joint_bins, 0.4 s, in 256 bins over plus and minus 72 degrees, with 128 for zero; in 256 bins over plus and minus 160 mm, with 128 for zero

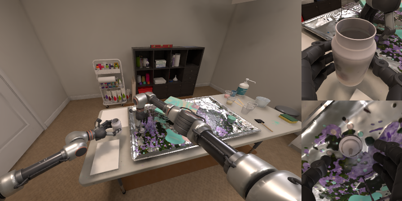R joints 73 2 -63 34 -121 90 -122, 704 -56 72, 0 0 -100, 87 -50 0, 72, tips 0 -45 145, 23 44 147, 0 44 147, -23 44 147. L joints 49 48 -72 105 65 -12 86, 673 125 122, 54 -78 -31, -82 -57 0, 54, tips 0 37 144, 23 -33 146, 0 -35 146, -23 -34 146. Torso joints 541. Base. Camera 138 -17 653, 83 -16 -53, -19 -98 0

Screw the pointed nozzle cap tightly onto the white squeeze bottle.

124 124 127 118 127 120 123 132 128 131 128 128 126 128 128 126 128 128 126 128 128 128 128 128 128 128 128 78 128 128 128 128 128 128 128 128 128 128 128 128 128 128 128 128
